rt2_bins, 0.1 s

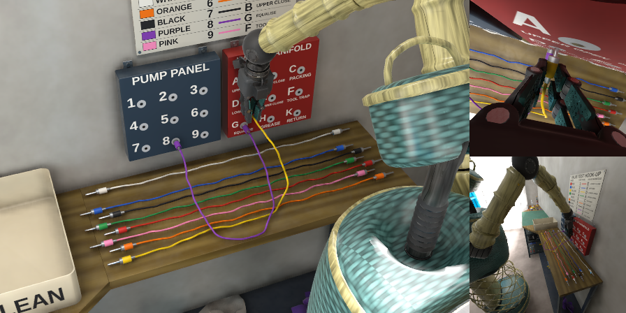R 795 -164 1005, 19 -4 -98, -16 -99 1, 14. Base. Camera -369 601 2007, 65 -40 -64, -52 -86 1

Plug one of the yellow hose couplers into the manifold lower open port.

0 131 127 127 128 128 128 255 128 128 128
